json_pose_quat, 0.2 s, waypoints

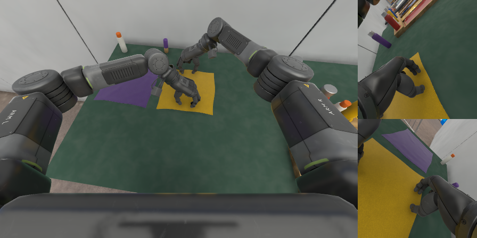R 637 -46 820, 0 1 -100, 14 99 1, 37, tips 15 21 124, 24 73 125, 7 73 125, -10 40 66, -21 39 60. L 440 -32 821, 0 -2 -100, 14 99 -2, 37, tips 15 -21 124, 23 -73 125, 6 -73 125, -10 -40 66, -21 -39 59. Base. Head 0 57. Camera 104 0 1314, 47 0 -89, 0 -100 0
{"right": {"position": [0.637, -0.046, 0.820], "rotation": [0.001, 0.070, 0.998, 0.007], "gripper": 0.037, "thumb": [0.015, 0.021, 0.124], "index": [0.024, 0.073, 0.125], "middle": [0.007, 0.073, 0.125], "ring": [-0.010, 0.040, 0.066], "little": [-0.021, 0.039, 0.060]}, "left": {"position": [0.440, -0.032, 0.821], "rotation": [0.002, -0.070, -0.997, 0.009], "gripper": 0.037, "thumb": [0.015, -0.021, 0.124], "index": [0.023, -0.073, 0.125], "middle": [0.006, -0.073, 0.125], "ring": [-0.010, -0.040, 0.066], "little": [-0.021, -0.039, 0.059]}, "base": [0.000, 0.000, 0.000], "head": [0.000, 1.001]}

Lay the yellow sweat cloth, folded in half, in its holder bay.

{"right": {"position": [0.636, -0.046, 0.817], "gripper": 0.038, "thumb": [0.015, 0.020, 0.124]}, "left": {"position": [0.440, -0.032, 0.818], "middle": [0.006, -0.072, 0.125]}}
